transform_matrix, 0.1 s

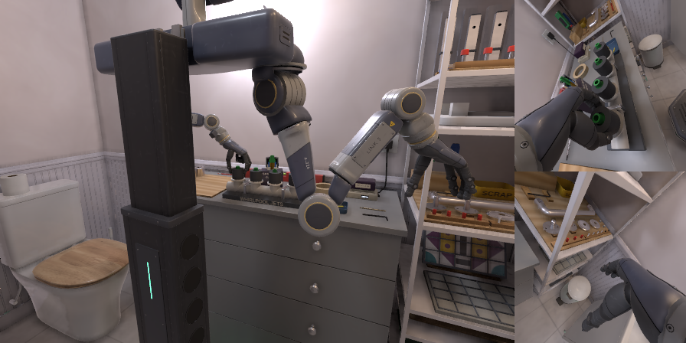R 209 -566 188, 0 1 -100, 50 -87 -1, 96, tips 15 -12 123, 21 106 124, 4 106 125, -13 107 122, -28 104 102. L 417 132 120, 0 1 -100, -44 90 1, 45, tips 16 -15 124, 23 -76 126, 6 -75 125, -10 -40 59, -21 -40 54. Base. Camera -524 -485 388, 85 47 -24, 48 -88 -1
right matrix: 0.866 0.501 -0.001 0.209 0.501 -0.866 0.008 -0.566 0.003 -0.008 -1.000 0.188; gripper: 0.096; thumb: 0.015 -0.012 0.123; index: 0.021 0.106 0.124; middle: 0.004 0.106 0.125; ring: -0.013 0.107 0.122; little: -0.028 0.104 0.102
left matrix: -0.897 -0.442 0.001 0.417 -0.442 0.897 0.006 0.132 -0.004 0.005 -1.000 0.120; gripper: 0.045; thumb: 0.016 -0.015 0.124; index: 0.023 -0.076 0.126; middle: 0.006 -0.075 0.125; ring: -0.010 -0.040 0.059; little: -0.021 -0.040 0.054
base: 0.000 0.000 0.000

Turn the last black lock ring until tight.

right matrix: 0.866 0.501 -0.002 0.209 0.501 -0.866 0.007 -0.566 0.002 -0.007 -1.000 0.188
left matrix: -0.992 -0.126 0.002 0.417 -0.126 0.992 0.006 0.133 -0.003 0.006 -1.000 0.121; gripper: 0.030; thumb: 0.015 -0.026 0.123; index: 0.022 -0.066 0.124; middle: 0.006 -0.066 0.123; ring: -0.010 -0.041 0.058; little: -0.021 -0.041 0.052
